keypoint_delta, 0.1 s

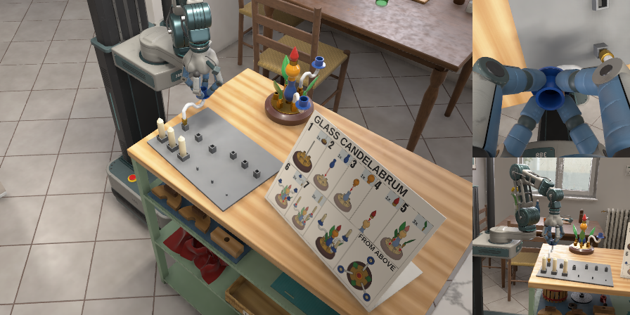R -112 914 1177, 0 100 0, -98 0 22, 21, tips 0 -21 155, 20 0 155, 0 20 155, -21 0 156. Base. Camera 1042, 0 72 69, 100 0 0

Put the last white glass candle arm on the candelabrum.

R499471499486500504514500496t500526484i462500472m500462471r540500470
